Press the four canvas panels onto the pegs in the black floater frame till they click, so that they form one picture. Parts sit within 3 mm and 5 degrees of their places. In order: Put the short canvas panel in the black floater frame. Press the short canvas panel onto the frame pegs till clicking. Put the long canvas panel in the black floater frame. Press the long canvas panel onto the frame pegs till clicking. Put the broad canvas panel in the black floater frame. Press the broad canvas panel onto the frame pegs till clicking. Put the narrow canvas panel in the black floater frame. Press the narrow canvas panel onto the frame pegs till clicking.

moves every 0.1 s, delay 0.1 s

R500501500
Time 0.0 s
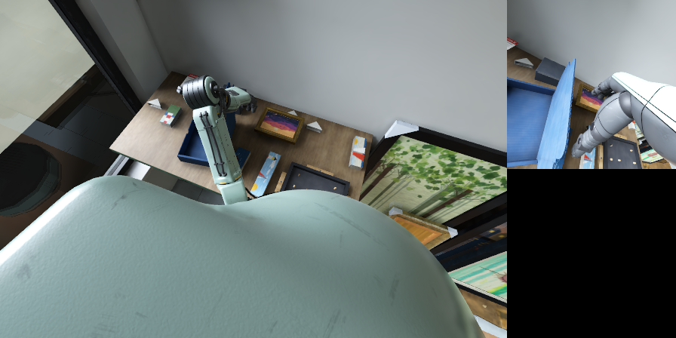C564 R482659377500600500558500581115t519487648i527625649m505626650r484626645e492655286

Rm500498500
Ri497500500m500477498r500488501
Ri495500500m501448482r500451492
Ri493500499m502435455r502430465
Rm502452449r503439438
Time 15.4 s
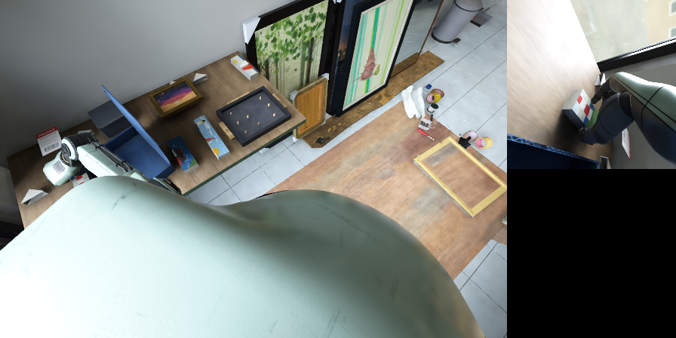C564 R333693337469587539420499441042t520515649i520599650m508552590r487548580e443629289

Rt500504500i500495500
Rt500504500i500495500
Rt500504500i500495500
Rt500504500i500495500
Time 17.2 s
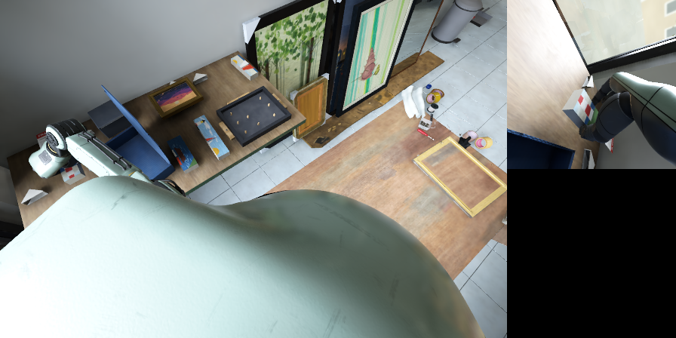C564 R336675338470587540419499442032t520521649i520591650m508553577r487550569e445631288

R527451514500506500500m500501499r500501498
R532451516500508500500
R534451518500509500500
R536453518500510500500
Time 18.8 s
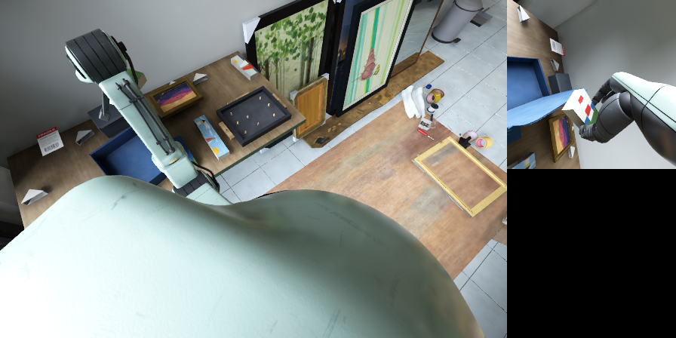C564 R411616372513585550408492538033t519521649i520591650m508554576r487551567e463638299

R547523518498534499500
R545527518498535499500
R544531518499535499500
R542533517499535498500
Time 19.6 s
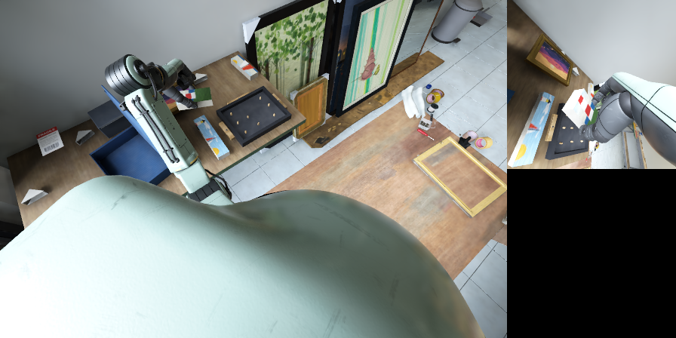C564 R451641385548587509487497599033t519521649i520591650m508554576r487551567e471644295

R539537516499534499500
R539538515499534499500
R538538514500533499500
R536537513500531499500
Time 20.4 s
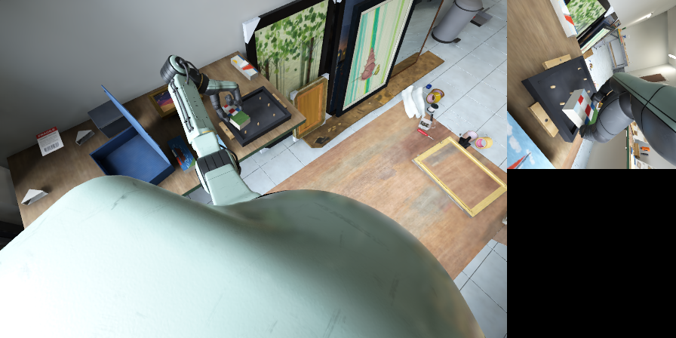C564 R482673394535586463574499568033t519521649i520591650m508554576r487551567e476633312

R511522503501509500500
R506516501501504500500
R502510501500502500500
R500506501
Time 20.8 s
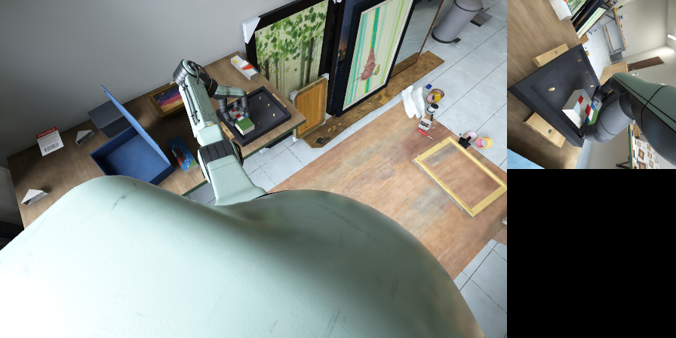C564 R486681395530586460582499558033t519521649i520591650m508554576r487551567e478629317

R500503501
hold
hold
R501503500501500501500
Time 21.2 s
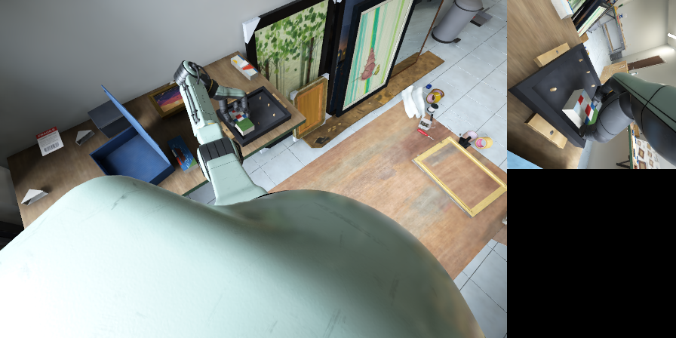C564 R486682395530586459582499557033t519521649i520591650m508554576r487551567e478628318

R501506500
R501509500
R500510500500499500500
R500510500
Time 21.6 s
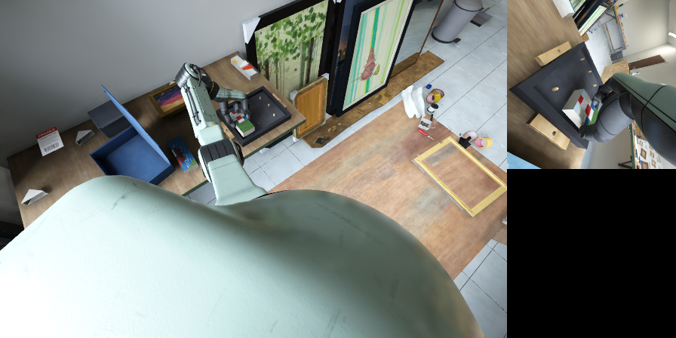C564 R486685395529587460582499558033t519521649i520591650m508554576r487551567e478629318

R500509500
R500508500
R500506501
R500505501
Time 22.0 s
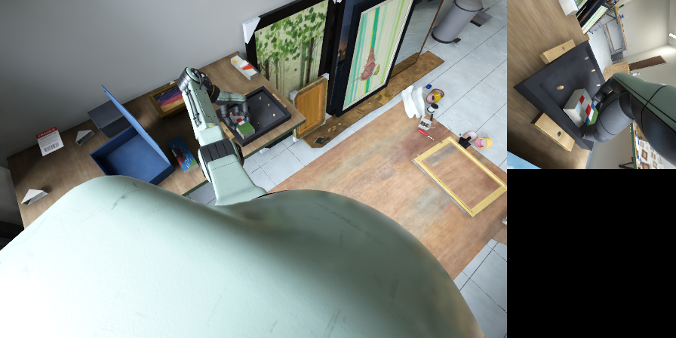C564 R487688395530587460581499558033t520521649i520591650m508554576r487551567e478629318

hold
R500503499t502510499r500501500
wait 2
R500502499t501505499i500494499
R500501499t499500500i500499500r500499500
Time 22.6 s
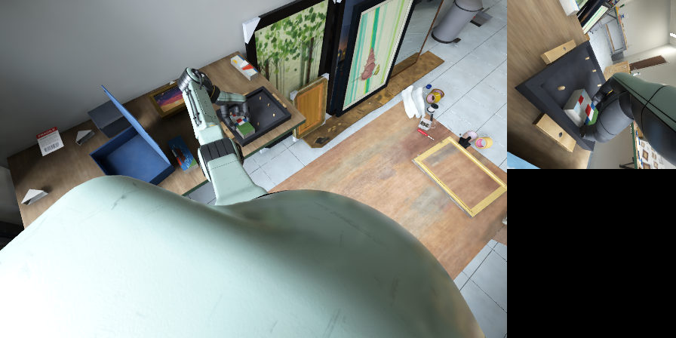C564 R486689396529587460581499558033t519521649i520591650m508554576r487552567e478628318

R500500500t500499500i500501500
R500498500t500499500
R501493500t500499500i500501500
R502490501501500500500t500499500i500501500
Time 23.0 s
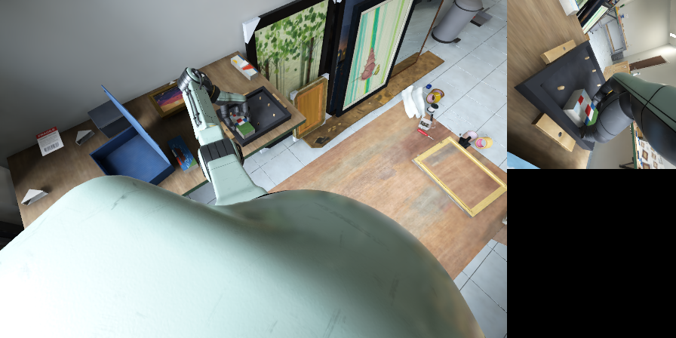C564 R487688395529587460581499558035t519519649i519593650m508554576r487551567e478629318

R508490505505500501500t500495500i500505500m500499503r500499503
R515493508508499502500m500499507r500499506
R520498509509499503500r500498509
R520501509509499503500m500500507r500498508
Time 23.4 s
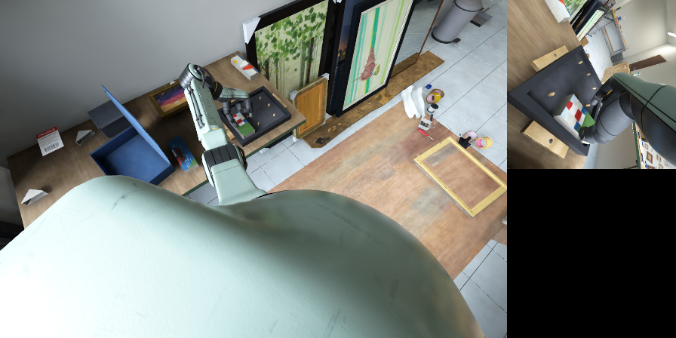C564 R490684398528590466581497559040t519516649i519597650m508553579r487550570e481633315

R513504506506499502500m500500507r500499506
R506508503503500501500m500499506
R501513502r500500502
R500518500t501500500
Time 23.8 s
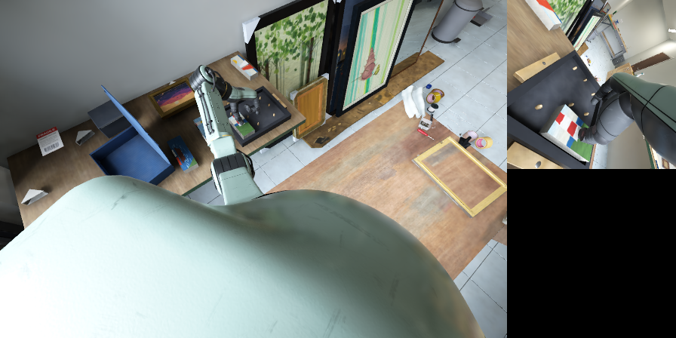C564 R496685401525594475581494559042t518514648i519598650m508553588r487548578e485637312

R501522498t504501501m500500501
R502525497t507500501
R503526496t510500502
Rt513500502
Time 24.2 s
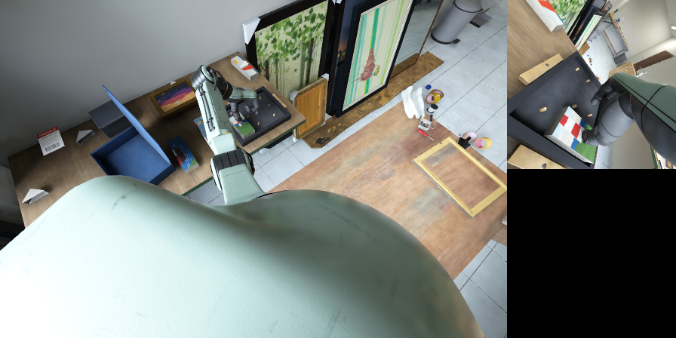C564 R495687404523594475581496558041t511515647i519598650m508552589r487548579e485635315

R504524494501499496500t515500502
Rt517500502
R504522493t518498502i500502500
R504512494t520494502i500505500
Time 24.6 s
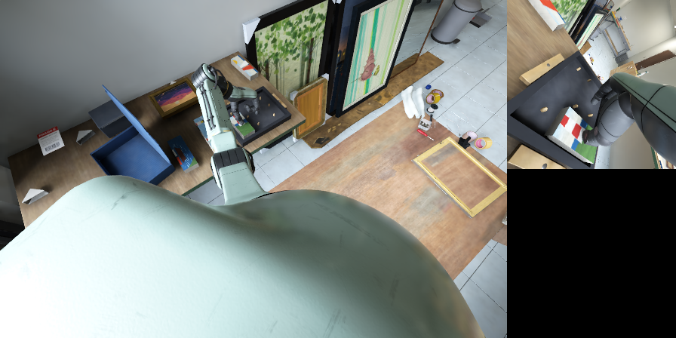C564 R495687404522594474581498559041t511515647i519598650m508552590r487548579e486634316

R502500494503499496500t521493502i500505500
R495486493507500498500t518492501
R487474491511500501500t513493501
R484475489516500503500t495499500
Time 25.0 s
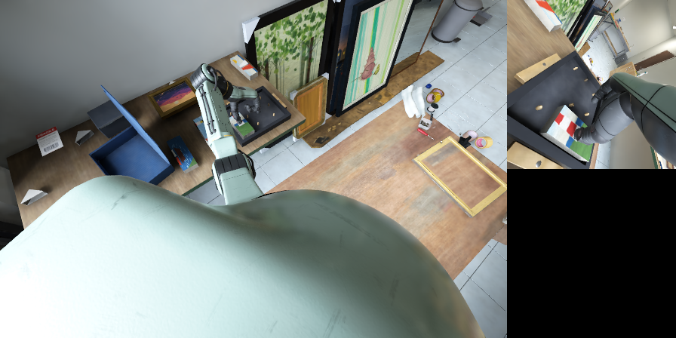C564 R494683400522595477581496559049t530509649i519603650m508552590r487548579e486638310

R484484487521500505500t489502500
R484491487523500507500t488503499
R481493486526500509500
R477494484526499511500
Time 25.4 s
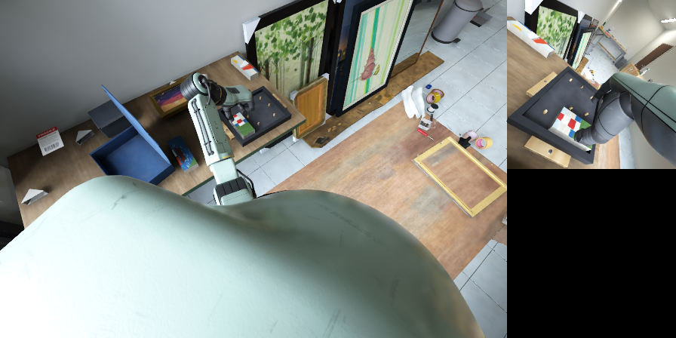C564 R487674397514599506581485556050t522509649i519603650m508552590r487548579e487649297

R467498480517498514500
R459504479505498514500
R459511483491498510500
R462516487482499506500
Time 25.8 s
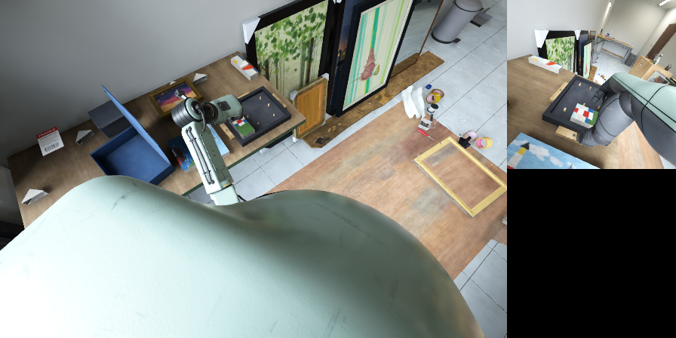C564 R473673390495595531583487554049t519509649i519603650m508552590r487548579e489657282

R468516490484500504500
R475514490491500503500
R484511492497500503500
R491509495
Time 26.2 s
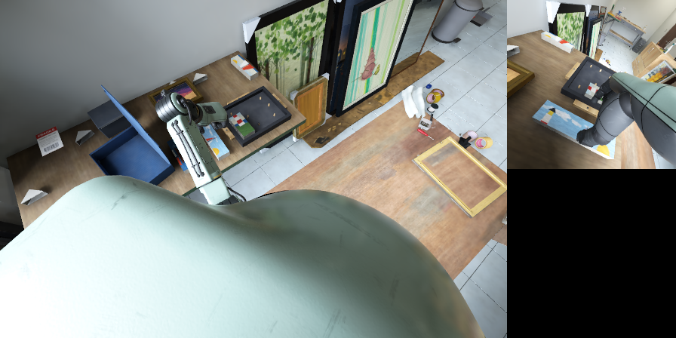C564 R459679383488599512583503555049t519509649i519603650m508552590r487548579e483653286

R496508498
R499506500
hold
R500502499
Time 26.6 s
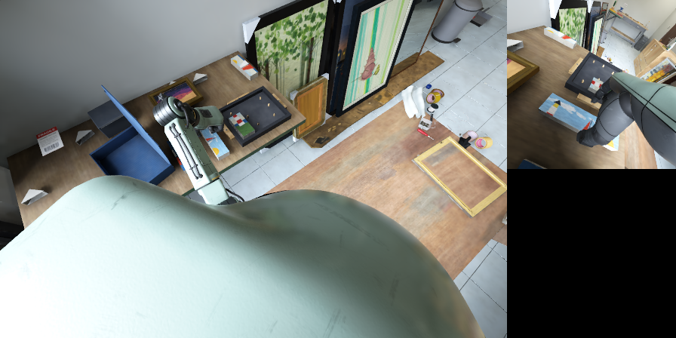C564 R456682382487598511583505555049t519509649i519603650m508552590r487548579e483653286

hold
R500501500
hold
hold
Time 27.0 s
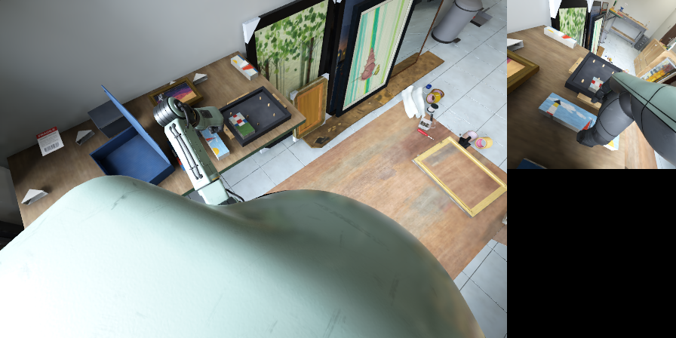C564 R456682382486598511583505555049t519509649i519603650m508552590r487548579e483653286

R500511499500500501500t500502500i500499500
R501521499t500504500i500496500
R501523499t500504500
R500519500t500504500i500496500
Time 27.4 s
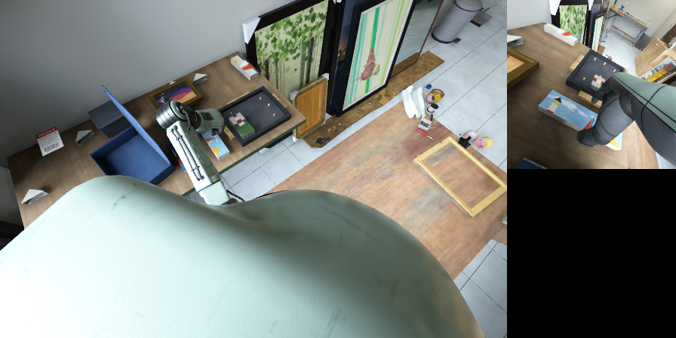C564 R456687382486598511583506555047t519511649i519602650m508552590r487548579e484654285

R500514500t500504500i500495500
R500509500t500504500i500495500
Rt500504500i500495500
Rt500504500i500495500
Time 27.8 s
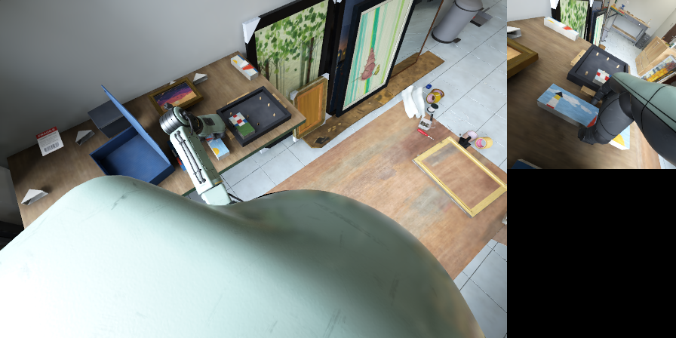C564 R456693382486598511583506555039t519516649i519596650m508552590r487548579e484655283

R500501500t500504500i500495500
Rt500504500i500495500
Rt500504500i500494500
Rt500499500i500494500
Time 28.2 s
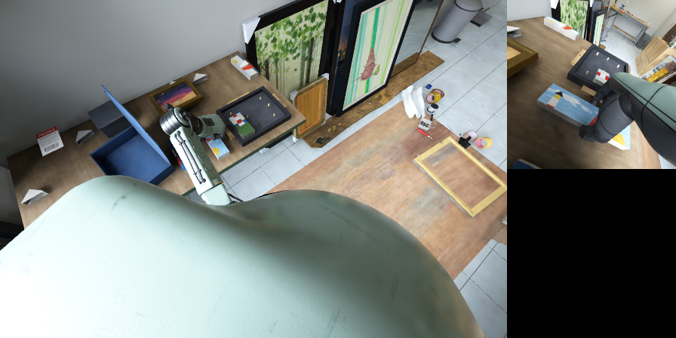C564 R456693382486598511583506555032t519520649i520590650m508552590r487548579e484655283

Rt500502500i500497500
Rt501506499i501494499m500500498r500500498
Rt501511498i501492498m500499496r500500496
Rt501512498i501491498
R500500500t501512498i501489498m500500496r500500496
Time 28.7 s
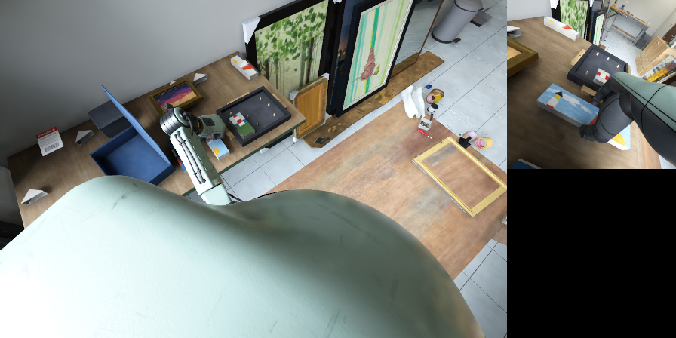C564 R456693382486598511583506555030t520521648i520588650m508552587r487548577e484655283

R500497500m500500496r500500497
R500492500t500511499m500500496r500500497
R500485500m500500496r500501497
R501478501500499500500
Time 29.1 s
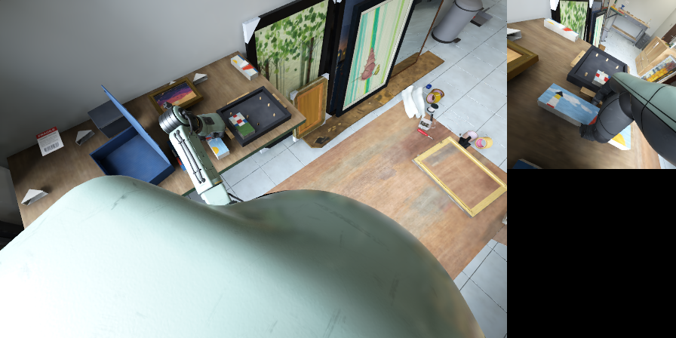C564 R456690382486598511583506555029t519521648i519588650m508552582r487548573e484655283

R506471507500495500500m500500496r500501497
R512469513501488500500
R520478522502480500500m500501497r500501497
R527490529503472501500
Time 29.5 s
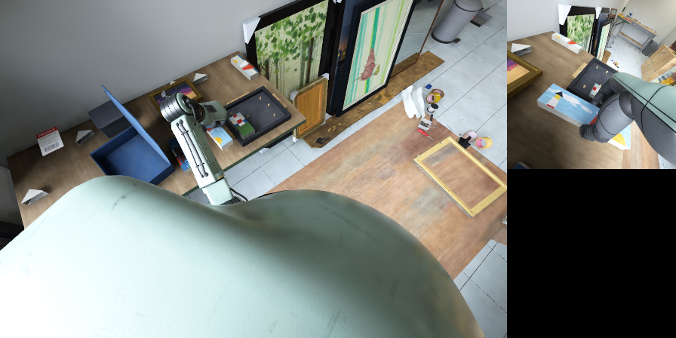C564 R460678386484598511575505566029t519521649i519588650m508552578r487550569e485654286

R529496532504469501500
R528498532505469500500m500502499r500502499
R526500530504470499500
R524501528502471499500
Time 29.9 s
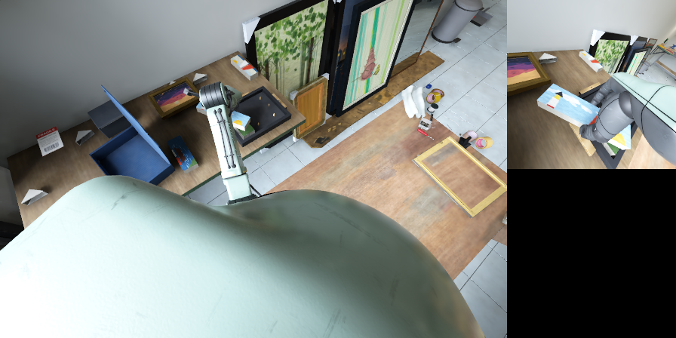C564 R471676400480598506537501593030t519521649i519588650m508554576r487551567e494654289

R523501527501471499500
R523501527500471498500
R522502526498471499500
R520502525497471499500
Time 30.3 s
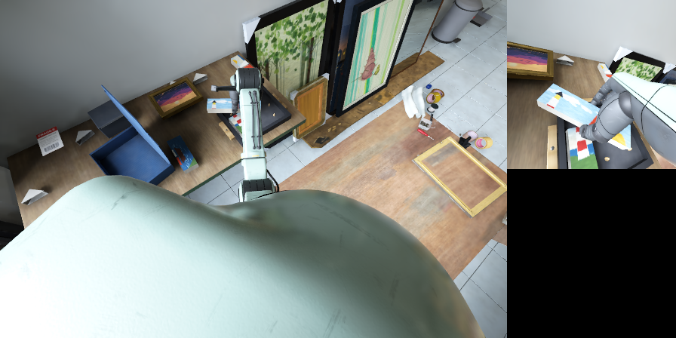C564 R481676412483598497493502600031t519521649i519588650m508554576r487552567e502649300

R518503523498473499500
R516505520498477500500
R514506516499481501500
R511507512500484501500
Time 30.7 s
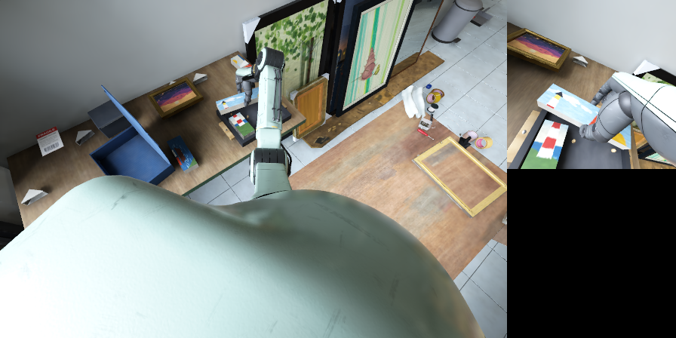C564 R489678421487598487456506589031t519521649i519588650m508554576r487552567e510636317

R507508509500488500500
R504508506500493500500
R503507503500497500500
R502505501501499500500
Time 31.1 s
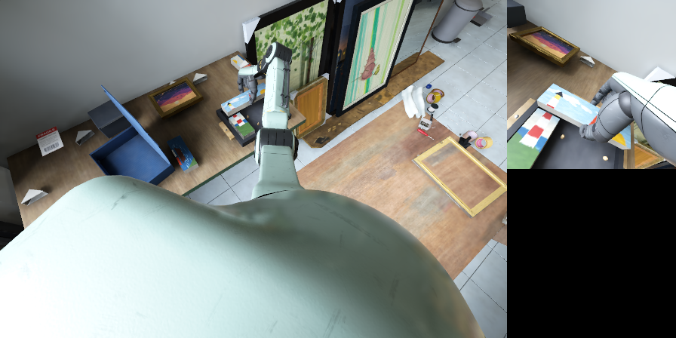C564 R492681424489598484442506581031t519521649i519588650m508554576r487552567e513626325

R500503500
R500503499500500500500
hold
hold
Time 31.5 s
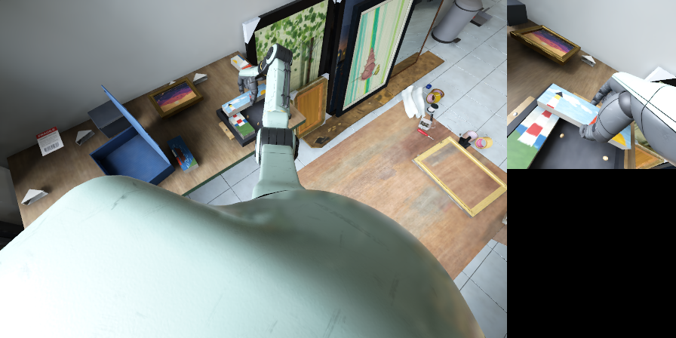C564 R493682424489598485441506581031t519521649i519588650m508554576r487552567e514625326

R499501501
R498502501
R496504501499501500500
R497508501
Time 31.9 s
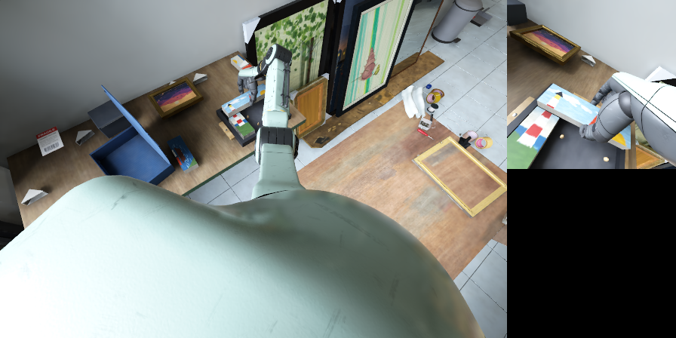C564 R492683425489598484442506581031t519521649i519588650m508554576r487552567e514625326

R499511501
R501510500
R501508500
R500505500
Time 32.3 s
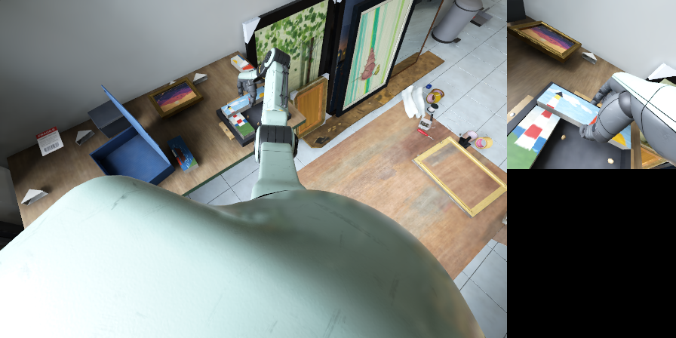C564 R492687425489598484442507581031t519521649i519588650m508554576r487552567e513624327

R500503500
R500502500
R500503500
hold
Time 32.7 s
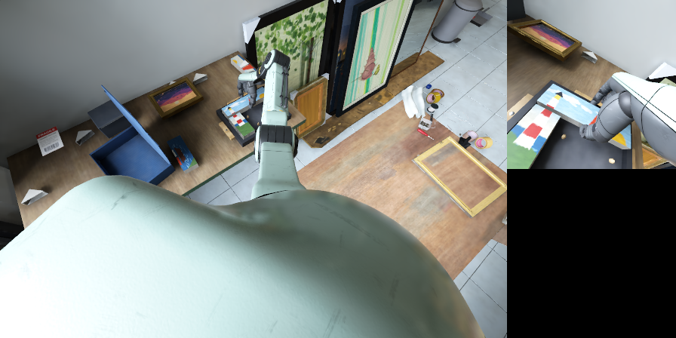C564 R492688425489598484442507581031t519522649i519588650m508554576r487552567e513624327

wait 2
Rt501506499i501494499
R500499500t501500500i500500501
Rt500499500i500501500
R500497500
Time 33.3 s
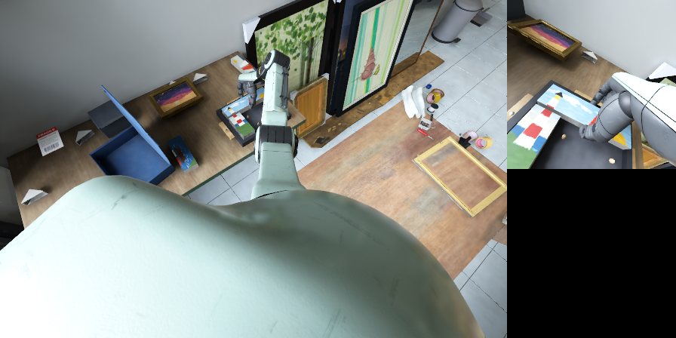C564 R491688425489598484442507581032t519521649i519589651m508554576r487552567e513624327

R501491500t499499500i500500499
R502486498t500498500i500501500
R505488492t500495500i500506500m500499504r500498504
R509493487501500500500t500496500i500506500m500499507r500498506
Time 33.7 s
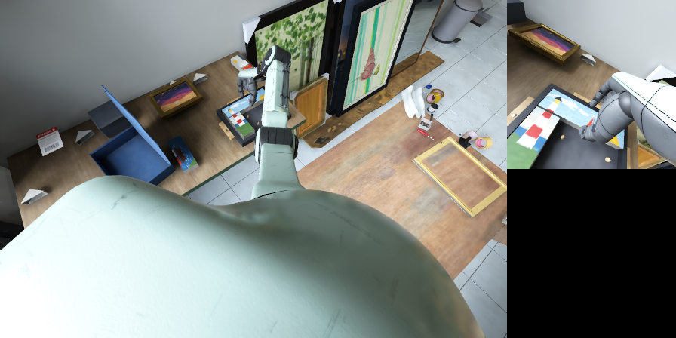C564 R492683424489598484442506581034t519519649i519590650m508554576r487552567e513625326

R512499484t500498500m500500507r500499506
R512503484500499500500m500500507r500499507
R508509490500499500500m500499506r500499506
R504514496m500499505r500498505
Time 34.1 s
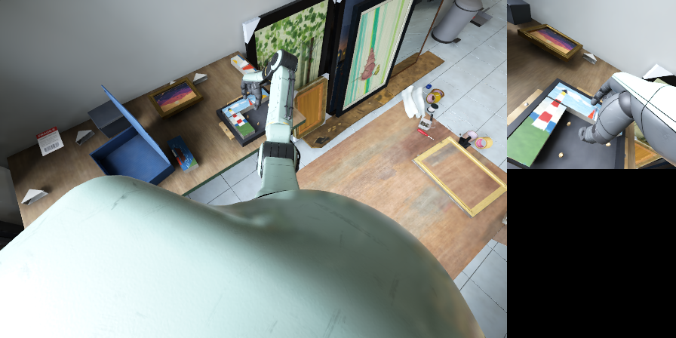C564 R497682418489598486442505581039t519516649i519595650m508554585r487550576e515633320

R501518498m500499503
R500519500m500500502
R500524498t501500500r500500501
R501528497i500504501
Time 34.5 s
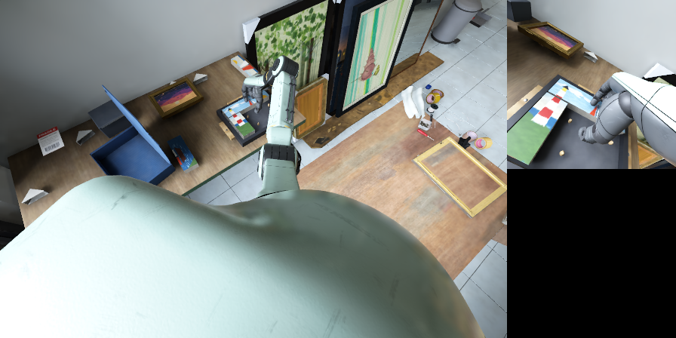C564 R497686419488599488442503581037t519516649i520593649m508552589r487548579e516634320

R501528497
Ri499506502
hold
Ri498508502
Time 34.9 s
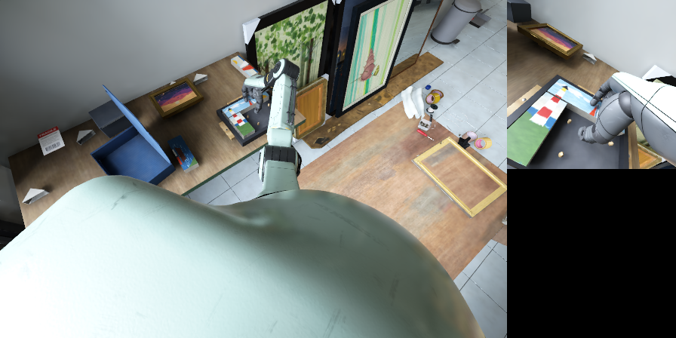C564 R497686420486599491441499581036t520516649i521591649m508553589r487548580e516634319

R500525496i498510502
R500516497t500496500i498515501
R499504497t499492500i498520500
R495488495496497496500t500489500i499524499
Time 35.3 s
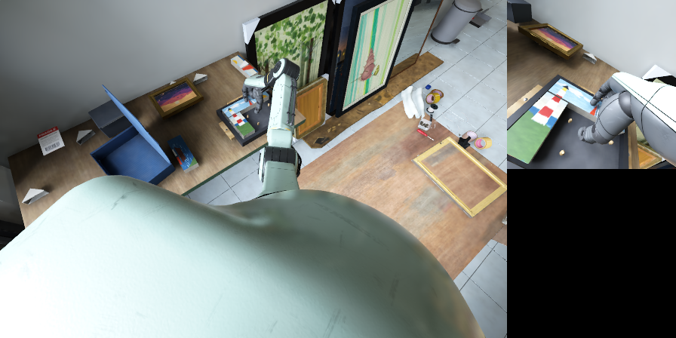C564 R497686419487599490442501581040t520515649i520595650m508553590r487548580e516635318

R488474492500493495500t500489500i500527497
R482473485507489494500t500489500i501509499
R477483478513485494500t500489500i501502501
R474492475517483494500t500489500i500500501
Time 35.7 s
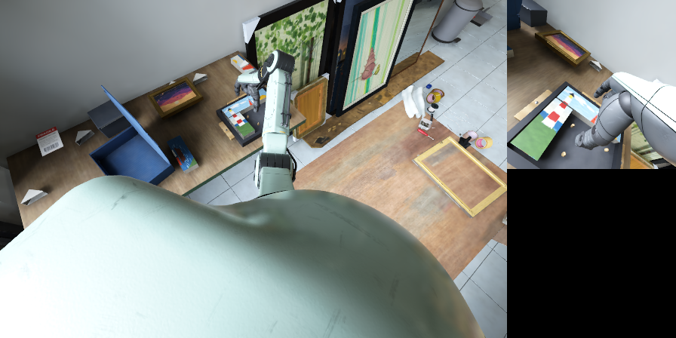C564 R492677413495600496432500573067t519501649i519621648m508553590r487548580e513638314

R473496476520483495500t500489499i500504500
R471498474522482495500t500492499i500505499
R470498471523480494500
R467499468522478493500
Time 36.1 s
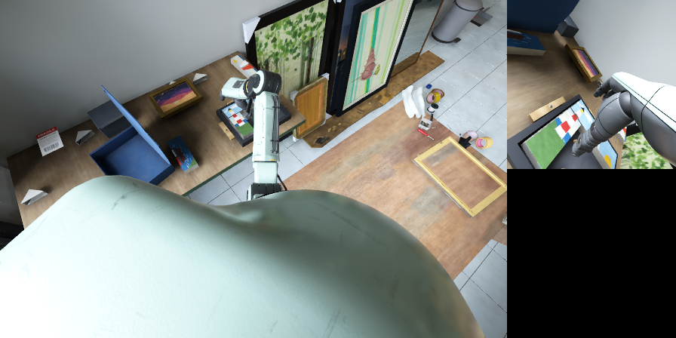C564 R480674402501596527415487550081t519488648i519625648m508553590r487548580e508650297

R463501466518476492500
R460504466512474492500
R459506466506473492500
R459507466502472492500
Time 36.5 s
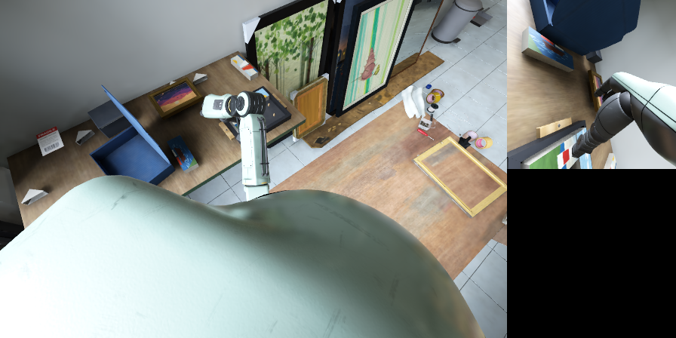C564 R464674389498587549401490512082t519487648i519625648m508553590r487548580e504658283

R459507466501470493500
R460507467501471496500
R465507470502474499500
R470508473503477501500
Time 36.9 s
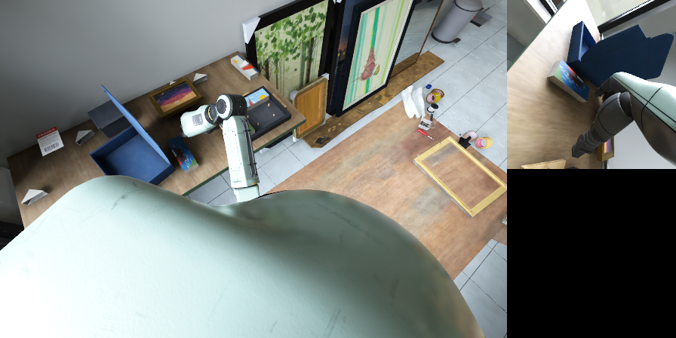C564 R446676374484586549405500470082t519487648i519625649m508553590r487548580e500658282

R476509478503481503500
R483510485503486503500
R490510491502491502500
R494509495501495502500
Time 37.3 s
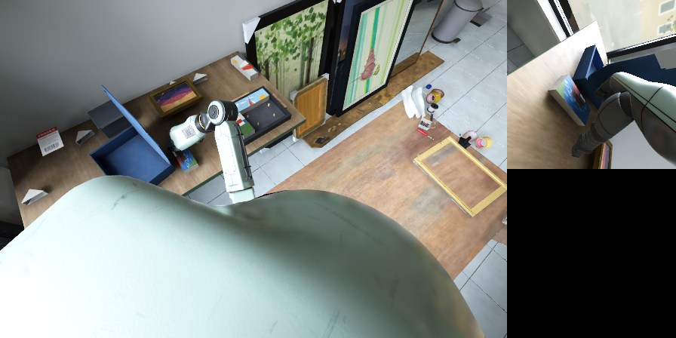C564 R436680366470582548415500447082t519487648i519625649m508553590r487548580e498658280

R498507498
R500505499
R500503500
hold
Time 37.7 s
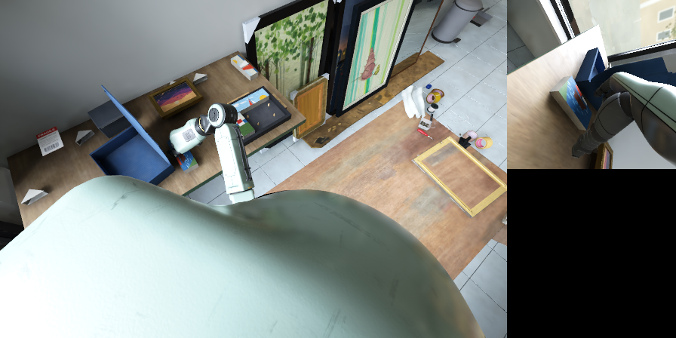C564 R435682365467582547417499445082t519487648i519625649m508553590r487548580e498659279

hold
R498507499
R497513498
R498518498
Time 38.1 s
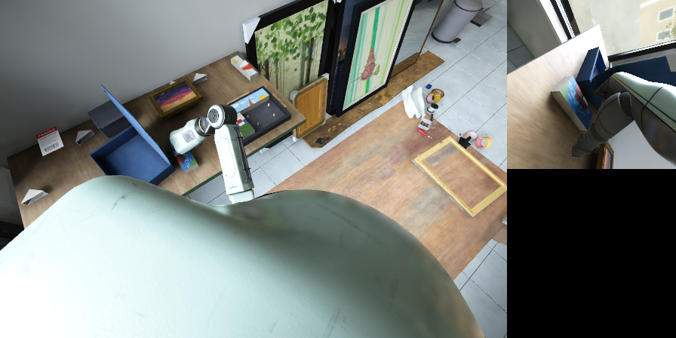C564 R434684365467582547417499445082t519487648i519625649m508553590r487548580e498659279

R500519499
R500517500
R500513500
R501509501
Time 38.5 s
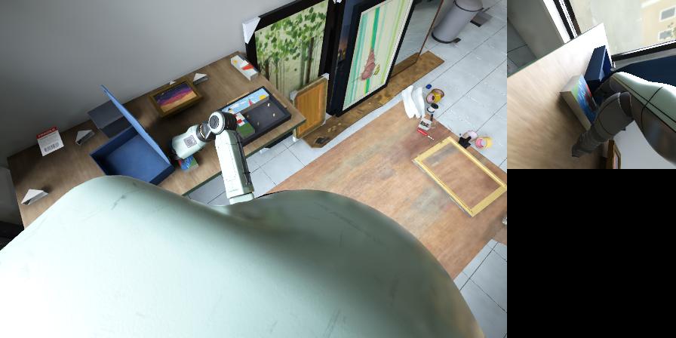C564 R434691364467582547417498445082t519487648i519625649m508553590r487548580e498659277

R501506501
R503503502
R505502503
R507502504
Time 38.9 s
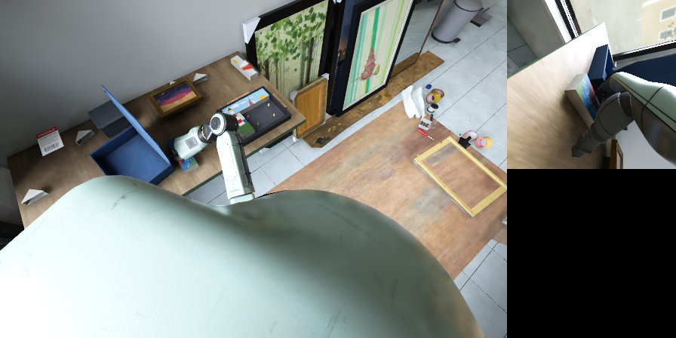C564 R435693365467582547417499445082t519487648i519625648m508553590r487548580e499659277

R508501505
R507501505500500499500
R506501504
R504501503
